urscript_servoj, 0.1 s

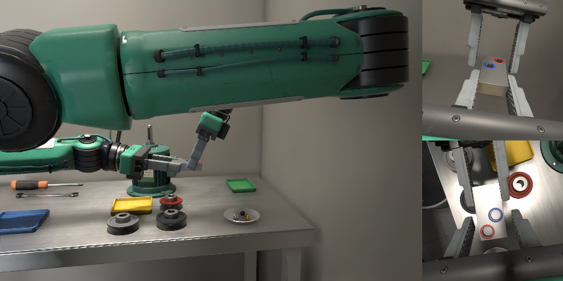R joints 16 96 -19 109 117 -75 -67, 455 -478 141, 7 41 -91, 98 -17 0, 52. L joints 67 -15 -87 68 -46 19 -69, 461 -439 131, -17 -98 -14, -98 17 0, 36. Torso joints 611. Camera -313 -396 327, 97 -16 -18, -16 -99 0
servoj([0.2876, 1.6740, -0.3341, 1.9043, 2.0351, -1.3129, -1.1626]) # right
rq_move(135) # right
servoj([1.1677, -0.2537, -1.5160, 1.1837, -0.8113, 0.3402, -1.2066]) # left
rq_move(172) # left
set_torso([0.611])

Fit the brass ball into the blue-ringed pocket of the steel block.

servoj([0.2948, 1.6909, -0.3415, 1.8967, 2.0537, -1.3152, -1.1775]) # right
servoj([1.1598, -0.2530, -1.5073, 1.1839, -0.8104, 0.3426, -1.2146]) # left
rq_move(252) # left
